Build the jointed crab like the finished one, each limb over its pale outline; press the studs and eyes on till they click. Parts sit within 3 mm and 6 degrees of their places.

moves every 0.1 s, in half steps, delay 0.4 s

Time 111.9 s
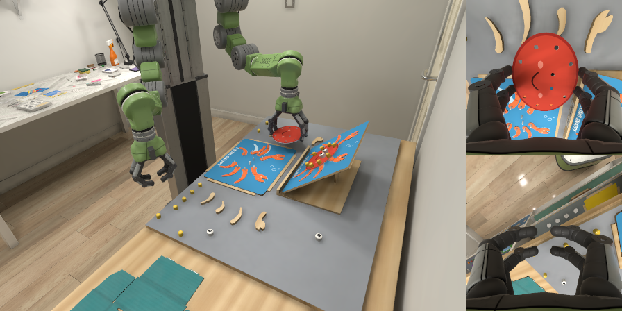C532 R433624425500600500587500549019t518483630i518517630m482517631r482482631e422583498 L536626489501600500585499448102t518561647i518442647m482442647r482561647e506570560

L417512441
L441514455
L463514472
L479514487r500490501
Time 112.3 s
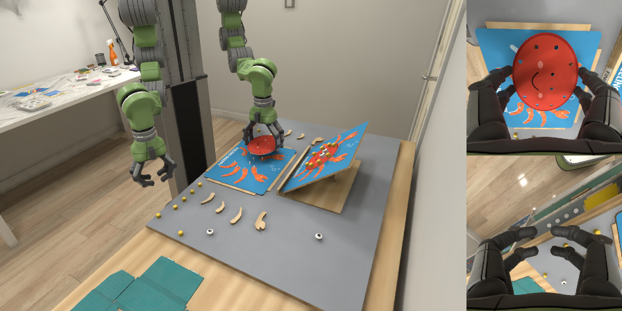C532 R433624425500600500587500549019t518483630i518517630m482517631r482482631e422583498 L514627474501600501585500448102t518561647i518442647m482442647r482561647e501570550

L491512495
L498510501
L501508502t500498501
hold
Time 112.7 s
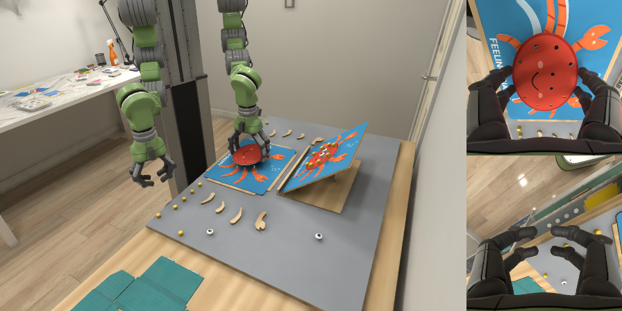C532 R433624425500600500587499549019t518483630i518517630m482517631r482482631e422583498 L504631467500600501585500448102t518561647i518442647m482442647r482561647e499570544

hold
hold
hold
L502502504i500505500
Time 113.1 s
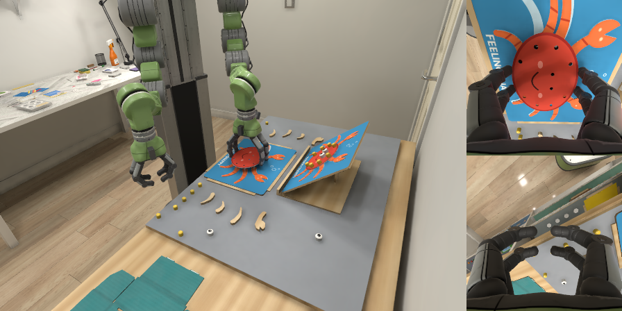C532 R433624425500600500587499549019t518483630i518517630m482517631r482482631e422583498 L504632466500600500585500448102t518561648i518442647m482442647r482560646e499571543

L502504506
L502506506
L502506504
L501508502
L499506503
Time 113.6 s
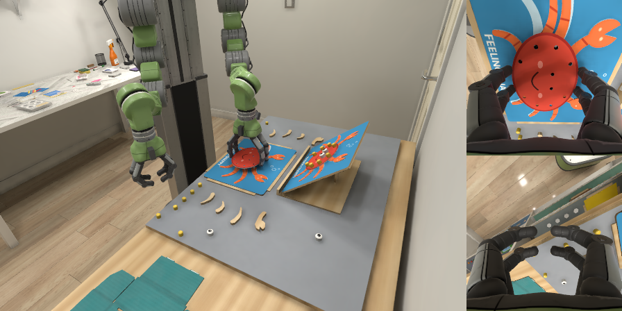C532 R433624425500600500587499549019t518483630i518517630m482517631r482482631e422583498 L504633467500600500585500448102t518561648i518442647m482442647r482560646e499571544

hold
hold
hold
L501496502
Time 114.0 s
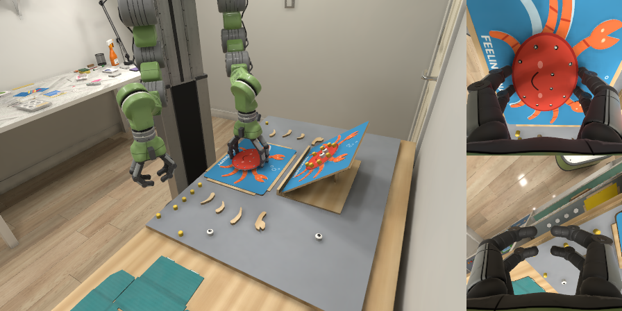C532 R433624425500600500587499549019t518483630i518517630m482517631r482482631e422583498 L504635467500600500585500448102t518561648i518442647m482442647r482560646e499572544

L500492504e500490500
L500486504
L499482503
L499486503
L501490502
hold
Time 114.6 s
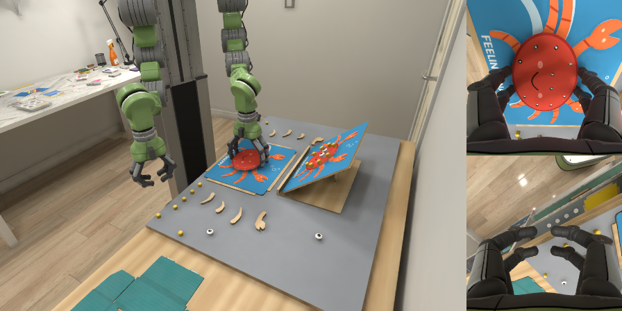C532 R433624425501600500587499549019t518483630i518517630m482517631r482482631e422582498 L504634467500600500585500448102t518561648i518442647m482442647r482560646e499571544

L501496502
hold
hold
hold
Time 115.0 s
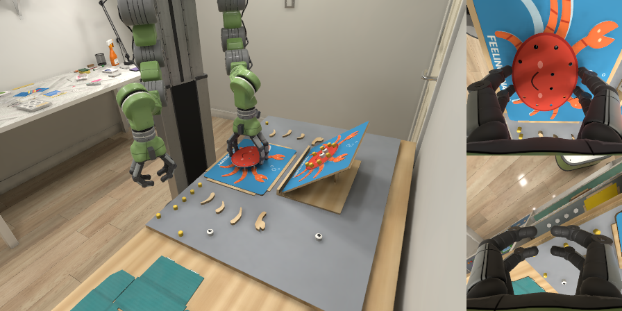C532 R433624425500600500587499549019t518483630i518517630m482517631r482482631e422583498 L504631467500600500585500448102t518561648i518442647m482442647r482560646e499570544

L502506504500498500500
L502514504
L502514504
L499508503497500499500
L501506502
L499506503
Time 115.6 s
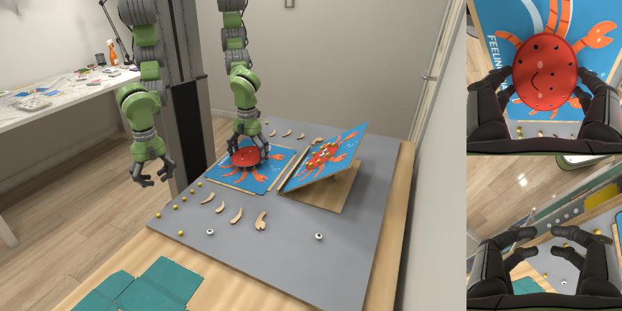C532 R433624425500600500587499549019t518483630i518517630m482517631r482482631e422583498 L504632467500600500586500448102t518561648i518442647m482442647r482560646e499570544

hold
hold
hold
L502496504
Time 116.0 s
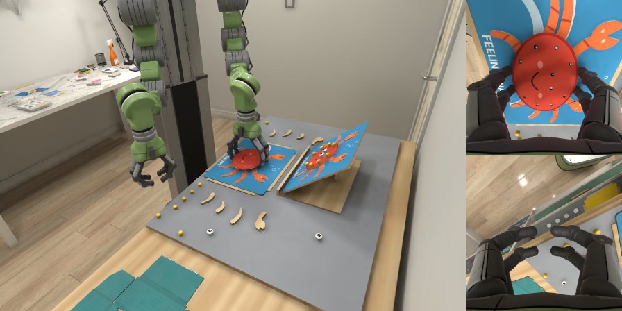C532 R433624425500600500587499549019t518483630i518517630m482517631r482482631e422583498 L504635467501600499586499448102t518561648i518442647m482442647r482560646e499571545

L501492502
L499486503
L499482503
L501484502
L501490502
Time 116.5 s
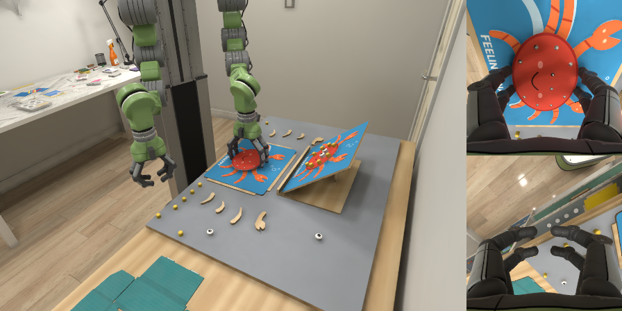C532 R433624425500600500587499549019t518483630i518517630m482517631r482482631e422583498 L504634467501600499586499448102t518561648i518442647m482442647r482560646e499571545

hold
hold
L500498504
hold
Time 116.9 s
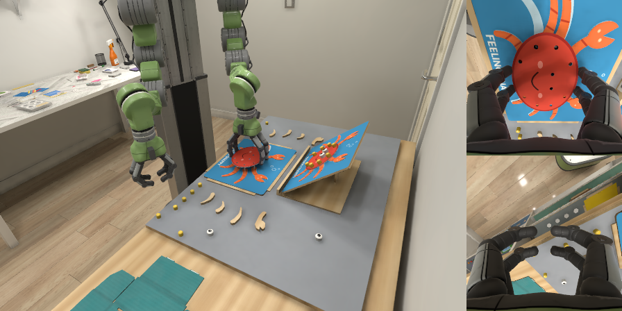C532 R433624425500600500587499549019t518483630i518517630m482517631r482482631e422583498 L504631467501600499586499448102t518561648i518442647m482442647r482560646e499570544

hold
L501498502
hold
hold
L501506502501500502500t500499500
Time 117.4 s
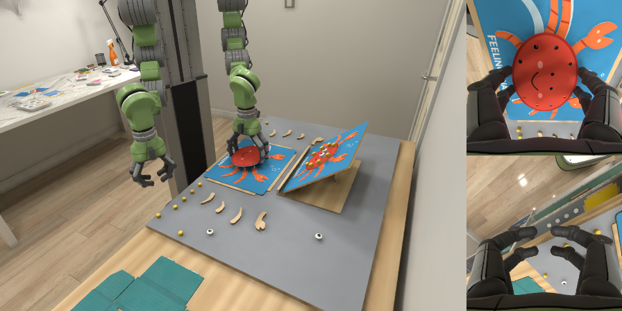C532 R433624425500600500587499549019t518483630i518517630m482517631r482482631e422583498 L504631467501600499586499448102t518561648i518442647m482442647r482560646e499570545

L503512501
L503512501
L501508502500500500500
L501506502
L499506503
hold
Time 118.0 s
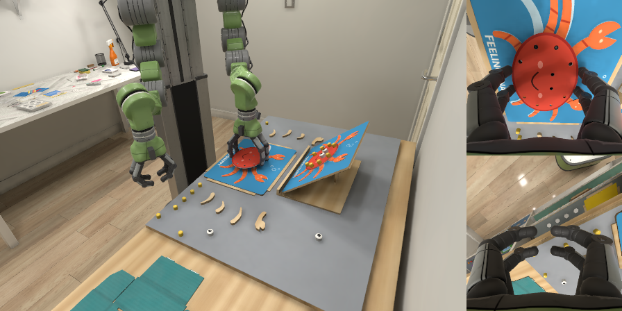C532 R433624425500600500587499549019t518483630i518517630m482517631r482482631e422583498 L504633467500600500586500448103t518561648i518442647m482442647r482560646e499571544

hold
hold
L501502502
L501504502
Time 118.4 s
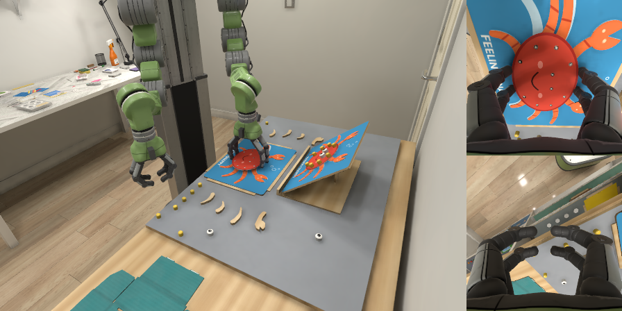C532 R433624425500600500587499549019t518483630i518517630m482517631r482482631e422583498 L504635467500600500586500448103t518561648i518442647m482442647r482560646e499571544

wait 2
Lt500499500i500503500m500503500r500495501
L502500504t500499500i500501500m500500501r500500501
Lt500501500i500499500m500499500r500501500
L501498502t500502500i500498500m500498500r500501500
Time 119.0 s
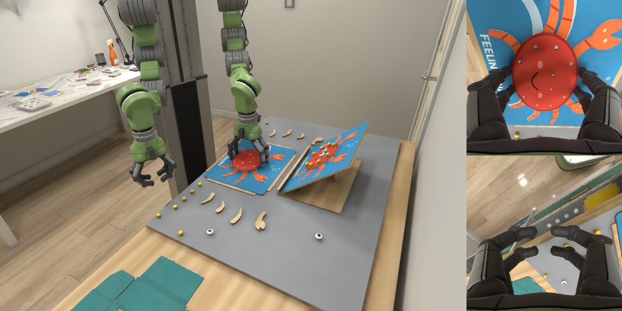C532 R433624425500600500587499549019t518483630i518517630m482517631r482482631e422583498 L504635467500600500586500448103t518561648i518442647m482442647r482560646e499571544

L501492502t500503500i500497500m500498500r500502500
L501484502t500504500i500497500m500497500r500503500
L501472502t500505500i500492500m500493500r500506500
L501468502t500504499r500504500
L499476503t500502499i500495500
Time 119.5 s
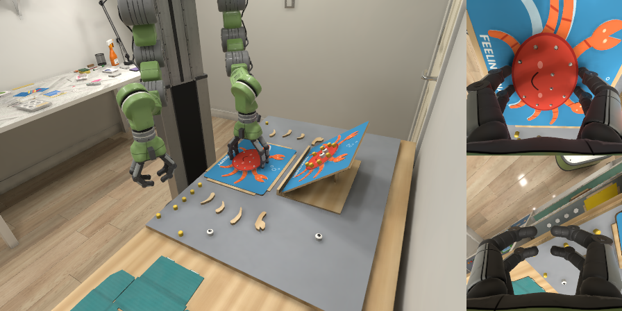C532 R433624425500600500587499549019t518483630i518517630m482517631r482482631e422583498 L505635467500600500586500448106t518563648i518440646m482440647r482562647e499571544

hold
hold
hold
L502500504t500496500i500503500m500503500r500497500
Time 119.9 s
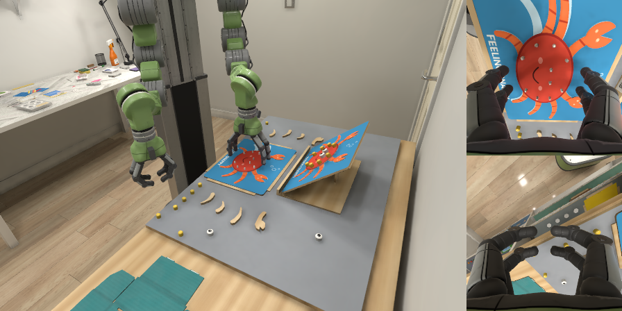C532 R433624425500600500587499549019t518483630i518517630m482517631r482482631e422583498 L505630466500600500586500448118t518568647i518433646m482433647r482567647e499569544

L504498505501498497500t500490500i500509500m500508500r500491500
L506498508t500488500i500512500m500512500r500488500
L507498512504498498500t500491500i500512500m500511500r500488500
L511498517506498498500t500494500i500512500m500511500r500488500
L514498518505496496500t500496500i500512500m500512500r500488500
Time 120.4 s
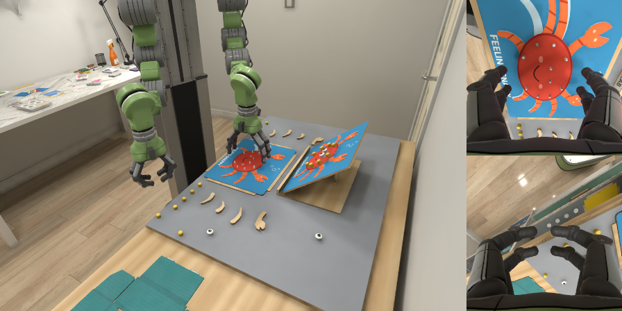C532 R433624425500600500587499549019t518483630i518517630m482517631r482482631e422583498 L505629467500600500586500448116t518566647i518434647m482434647r482566647e499569544

L515498520505496496500t500495500i500512496m500512497r500488496
L515498520506496498500t500494500i500512492m500512493r500488492
L515498520507496497500t500492500i500513486m500512487r500487486
L515498520507496495500t500491497i500512488m500512487r500488488
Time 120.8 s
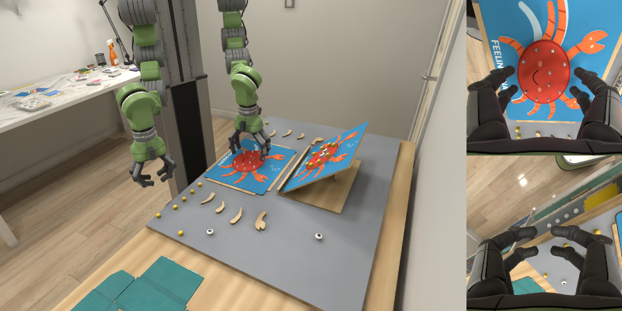C532 R433624425500600500587499549019t518483630i518517630m482517631r482482631e422583498 L507629469502600503587500450089t518554647i518448647m482448647r482551647e499569544

L514498518506496498500t500491493i500511491m500511490r500489491
L514498518506496498500t500491489i500510496m500510495r500490496
L514498518507496497500t500488487i500509499m500509499r500491499
L515498520507496495500t500489490i500505500m500510500r500495500
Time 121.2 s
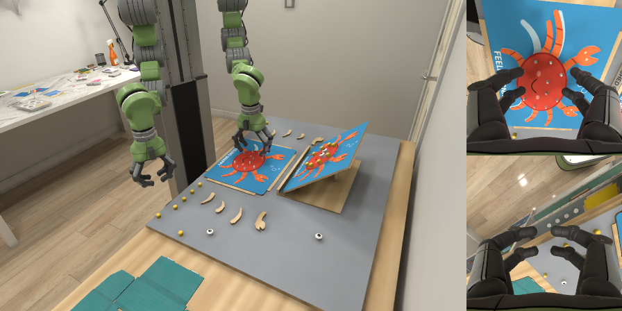C532 R433624425500600500587499549019t518483630i518517630m482517631r482482631e422583498 L510629473504600508588500453065t518546647i518465636m482464638r482535636e500568545

L515496520505496496500t500491495i500505500m500505500r500495500
L515496520506496498500t500494498i500505500m500505500r500495500
L514498518507496497500t500495500
L514498518507496497500t500494500
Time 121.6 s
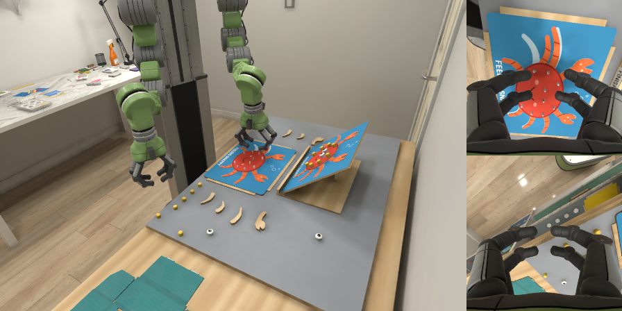C532 R433624425500600500587499549019t518483630i518517630m482517631r482482631e422583498 L513629477506599512590500455040t518533634i518477631m482476631r482523631e500568546

L514498518506496498500t500494500
L515498520506496498500t500495500
L515498520507498497500t500500499i500502499m500502499r500498499
L515498520507496497500t500498499i500505498m500505498r500495498
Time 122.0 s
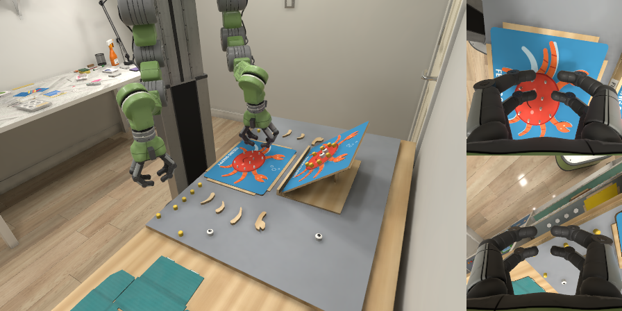C532 R433624425500600500587499549019t518483630i518517630m482517631r482482631e422583498 L516628480508598517591500458027t518524631i518481631m482482631r482518631e501567546

L514498518506496498500t500499500i500501500m500501500r500499500
L515498520506496498500t500498501i500499501m500499501r500501501
L515498520507496497500m500497501
L515498520507496497500t500499500m500498500
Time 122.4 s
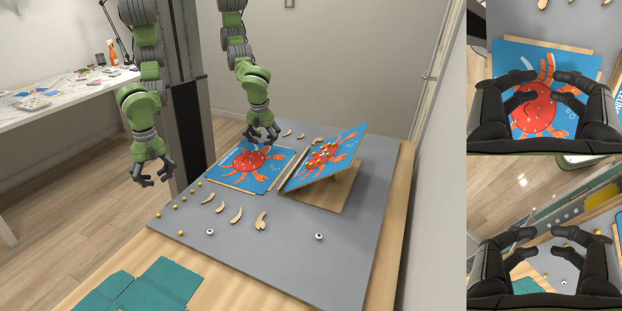C532 R433624425500600500587499549019t518483630i518517630m482517631r482482631e422583498 L520628485509597523592500461020t518520630i518484630m482484630r482516630e502566547

L514502518506496498500r500501500
L514506518506496498500
L513510516506498498500
L510512513506498498500
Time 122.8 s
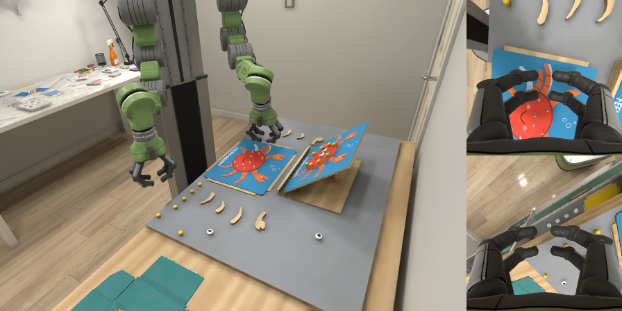C532 R433624425500600500587499549019t518483630i518517630m482517631r482482631e422583498 L522628488511596527593500463019t518518631i518483631m482483631r482517631e502565547

L506512510
L505512507
L502510504
L499506503
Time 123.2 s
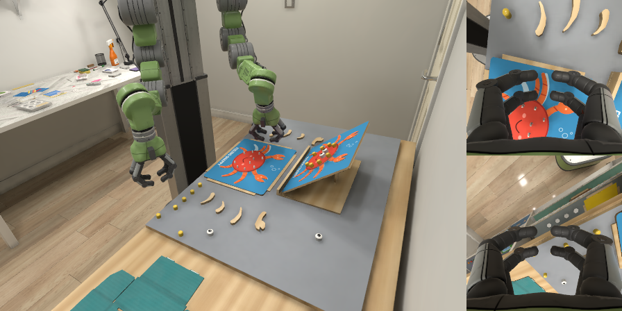C532 R433624425500600500587499549019t518483630i518517630m482517631r482482631e422583498 L525629491511594531594500466018t518517631i518483631m482482630r482517631e503565547

L499502503
hold
hold
L501510502499498498500
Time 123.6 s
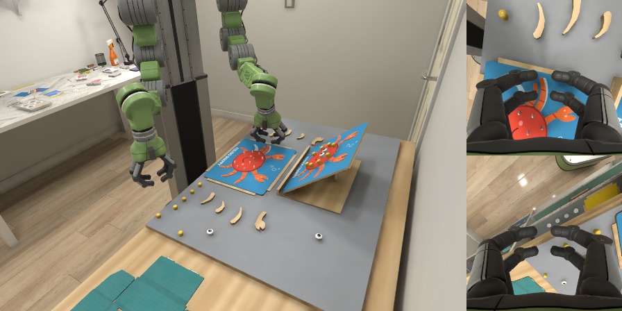C532 R433624425500600500587499549019t518483630i518517630m482517631r482482631e422583498 L526632492511594532594500466018t518517631i518483631m482482630r482517631e503566547

L499522503499496498500
L499524503
L501520502
L501516502
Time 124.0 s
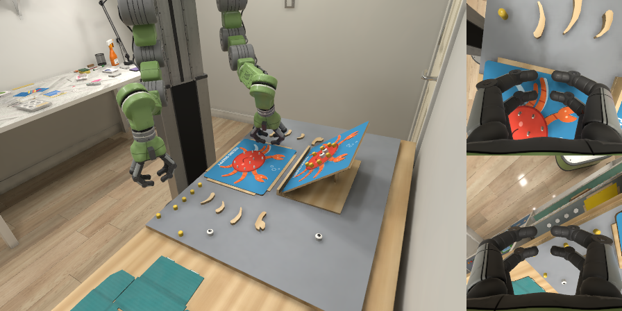C532 R433624425500600500587499549019t518483630i518517630m482517631r482482631e422583498 L526633492512594532594500467018t518517631i518483631m482482630r482517631e503567547

L500512504
hold
Lm500498503
Lm500497504
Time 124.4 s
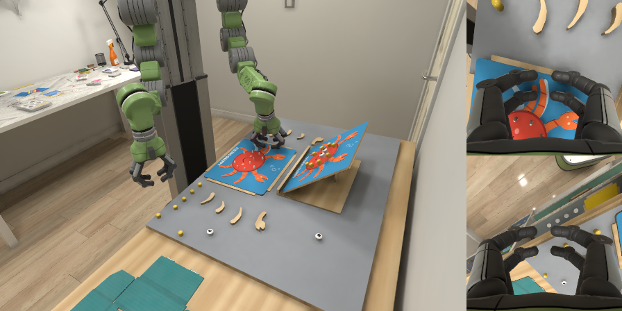C532 R433624425500600500587499549019t518483630i518517630m482517631r482482631e422583498 L526637492512594532595499468018t518517631i518483631m482484629r482517631e503569547

Lm500496505
Lt500497500i500503500m500499504r500498501
Lt500495500i500505500m500502503r500496501
Lt500495500i500505500r500495500
Lt500496500i500505500m500503502r500495500
Lt500497500i500505500m500503502r500495500
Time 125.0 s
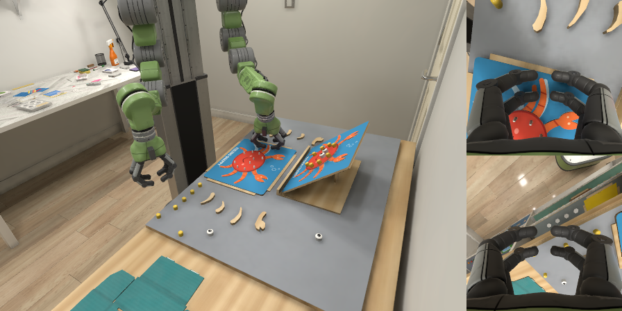C532 R433624425500600500587499549019t518483630i518517630m482517631r482482631e422583498 L526637492511594531595499468018t518517631i518483631m482485628r482517630e503569547

Lt500497500i500505500r500495500
L504508505t500497500i500505500m500502502r500495500
Lt500496500i500505500m500502503r500498501
Lt500496500m500502503r500501501
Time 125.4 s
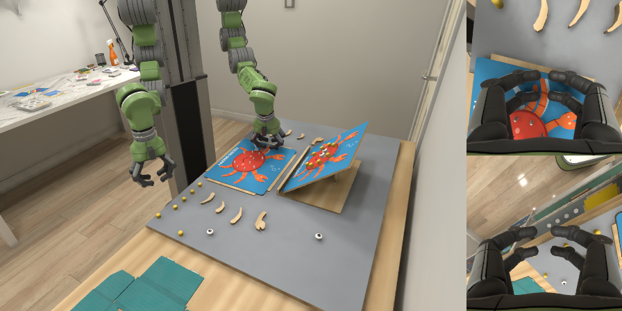C532 R433624425501600500587499549019t518483630i518517630m482517631r482482631e422583498 L525637492511594531595499468007t518512631i518488631m482487628r482512630e503569547

Lt500496500
L502508506t500496500m500503502r500502500
L507506501504508498500
L511504500504516498500m500503502
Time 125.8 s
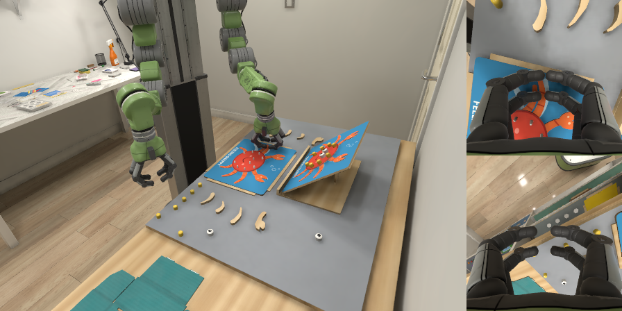C532 R433624425500600500587499549019t518483630i518517630m482517631r482482631e422583498 L526637491511594531595499468000t518508631i518494631m482489628r482508630e503569547

L509502501502514499500t500498499m500502503
L503502503m500502503
Lt500498498i500505497m500498501r500498499
Lt500497497i500506496m500499500r500496498
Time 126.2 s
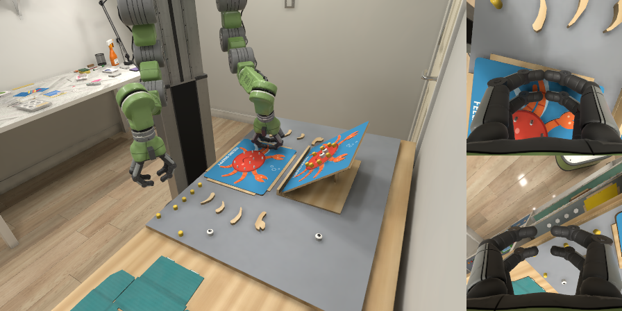C532 R433624425501600500587499549019t518483630i518517630m482517631r482482631e422583498 L526638491513594531593499464000t518506632i518493632m482493628r482509630e503569546

Lm500499500
Li500505497r500497499
Lt500498498
Li500504498
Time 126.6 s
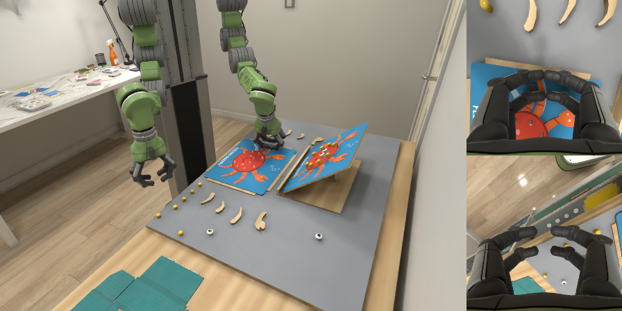C532 R433624425501600500587499549019t518483630i518517630m482517631r482482631e422583498 L527637491514594531592500460000t518506632i518493632m482495628r482510630e503569547

L501498502500500500500
hold
Lm500500501
Lt500498499
Li500503498
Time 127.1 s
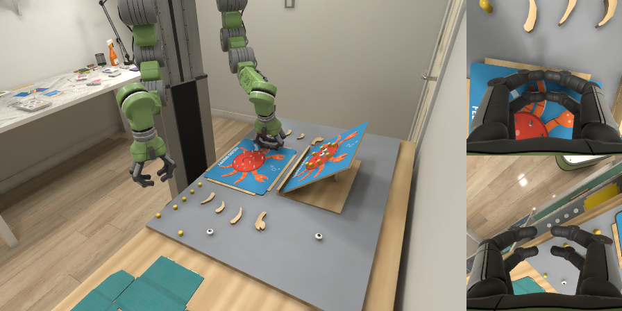C532 R433624425500600500587499549019t518483630i518517630m482517631r482482631e422583498 L527638491514594531592500460000t518506631i518494631m482495628r482508630e503569546

L500502504t500501499i500500498m500498501r500501500
Lt500507500i500493499m500493502r500505501
L500502504t500513501i500488500m500489503r500509501
Lt500511501m500488503
Lt500507500m500488503r500507501
Lt500502499i500497500m500489503r500505500
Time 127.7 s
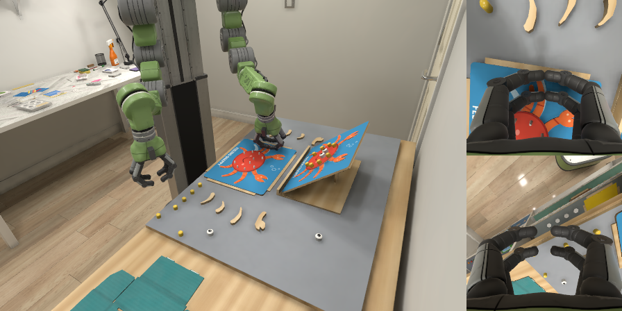C532 R433624425500600500587499549019t518483630i518517630m482517631r482482631e422583498 L527637491514594531592500460003t518510630i518491630m482493628r482510630e503569547

Lt500500499m500490503
Lr500503500
L499498503m500493504r500500501
L500492504t500499500i500501500r500499500
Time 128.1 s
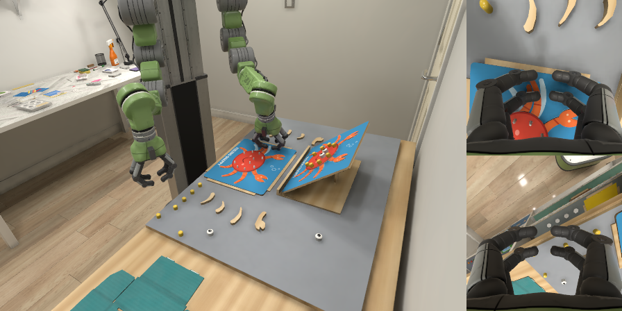C532 R433624425500600500587499549019t518483630i518517630m482517631r482482631e422583498 L527637491514594531592500460021t518519631i518482631m482484629r482518630e503569547

L497484508502494499500
L492476512500484500500m500498502
L493478509500486500500m500504499r500499500
L498486505m500505498
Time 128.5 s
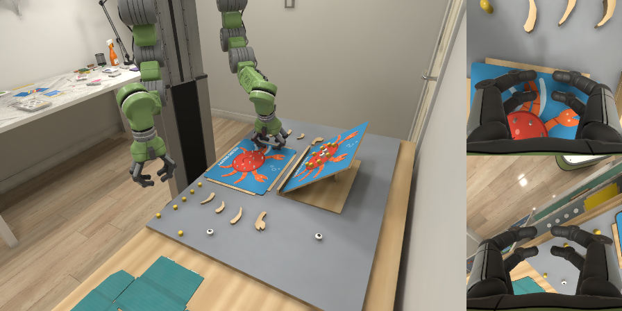C532 R433624425500600500587499549019t518483630i518517630m482517631r482482631e422583498 L527636491514594531592500460020t518518630i518482631m482478632r482519631e503569547

L501492502m500505498
hold
hold
hold
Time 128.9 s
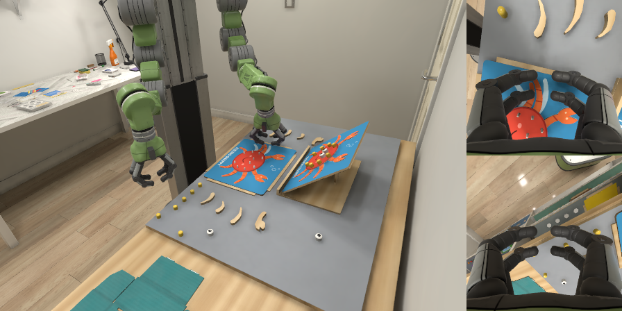C532 R433624425500600500587499549019t518483630i518517630m482517631r482482631e422583498 L526633492512594532594500467019t518518630i518483631m482480632r482518631e503567547

hold
hold
hold
L502498504
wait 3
L493502505500490500500
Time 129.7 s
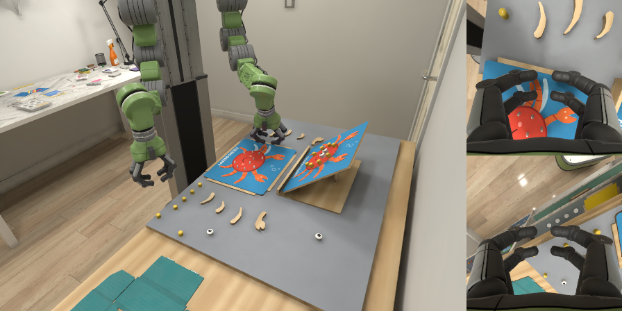C532 R433624425500600500587499549019t518483630i518517630m482517631r482482631e422583498 L526632492512594533594500467019t518518630i518483631m482482631r482518631e503567547

L489506509498480501500
L487512510498476501500
L487516510500478500500
L492518506500486500500
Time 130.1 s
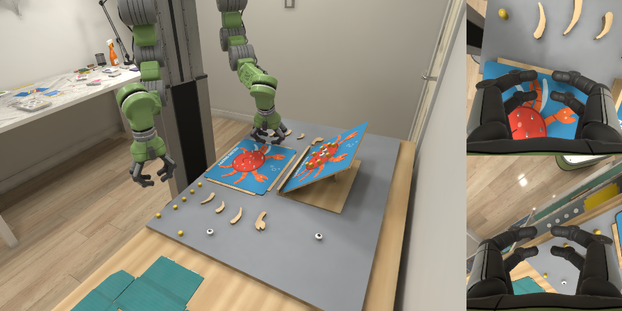C532 R433624425500600500587499549019t518483630i518517630m482517631r482482631e422583498 L525632492511594533595500470019t518518630i518483631m482482631r482518631e503567547

L497518503
L501514502
L501512502
hold
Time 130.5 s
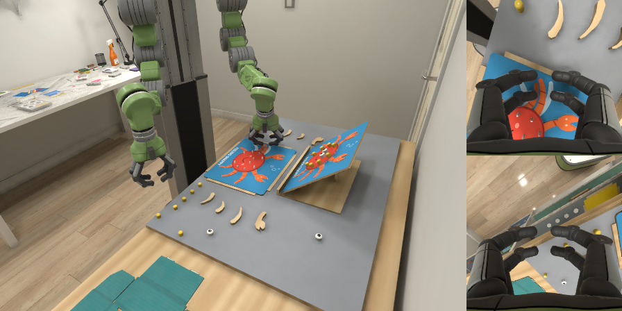C532 R433624425500600500587499549019t518483630i518517630m482517631r482482631e422583498 L523636494506594534599500484019t518518630i518483631m482482631r482518631e503569548

hold
Lm500499503
Lm500498503
Lt500498500i500503500m500497503r500498500
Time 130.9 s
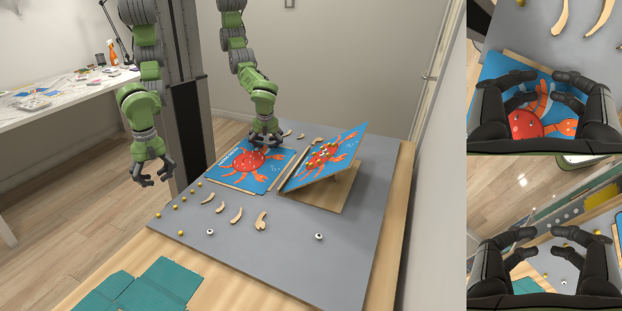C532 R433624425501600500587499549019t518483630i518517630m482517631r482482631e422583498 L523637493505594533599500484019t518518630i518483631m482483629r482517630e504570548

Lt500495500i500505500m500498502r500495500
Li500505500
Lt500496500i500505500r500496500
Lt500497501i500505500r500496501
Lt500497501i500505500m500498503r500496501
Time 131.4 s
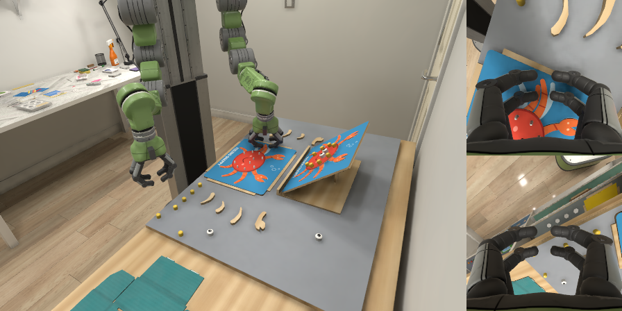C532 R433624425500600500587499549019t518483630i518517630m482517631r482482631e422583498 L523637493505594533599500484017t518517630i518484631m482483629r482516630e504570548

Lt500497500i500505500r500496501
Lt500496499i500505499m500498502r500501500
Lt500496500i500504500m500498502r500501500
Lt500496500i500503500
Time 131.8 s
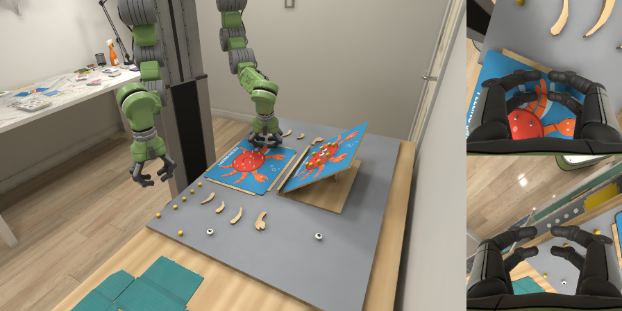C532 R433624425500600500587499549019t518483630i518517630m482517631r482482631e422583498 L523637493505594533599500484004t518511631i518490631m482483628r482511630e504570548

Lt500496500
Lt500500498i500503498m500500501r500497499
L502506504502504499500t500500498i500504497m500501501
L515504494502530499500
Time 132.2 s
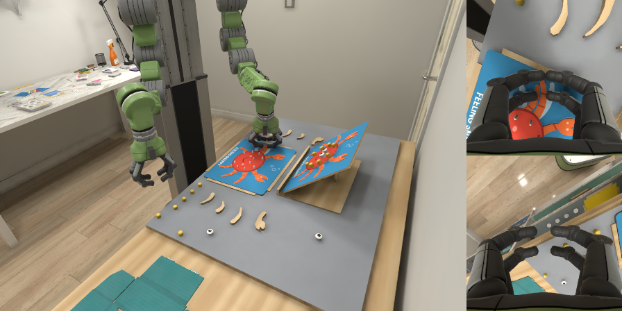C532 R433624425500600500587499549019t518483630i518517630m482517631r482482631e422583498 L523638493505594533599500484000t518507631i518494632m482483628r482511630e504570548

L525502488502552499500t500498499i500504498m500502501r500497499
L520500492502538499500
L510500498502516499500
hold
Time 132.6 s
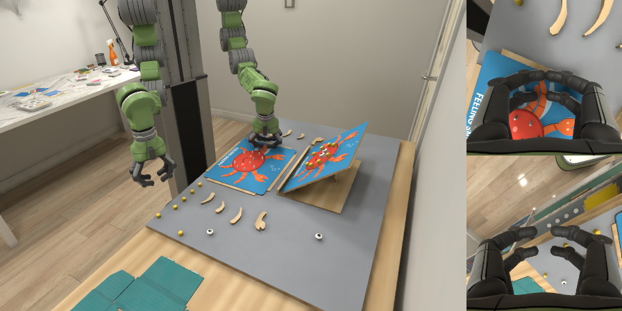C532 R433624425500600500587499549019t518483630i518517630m482517631r482482631e422583498 L524638493508594532597500476000t518508630i518495630m482483628r482509630e503570547

Lr500499500
hold
hold
L504500500500508500500
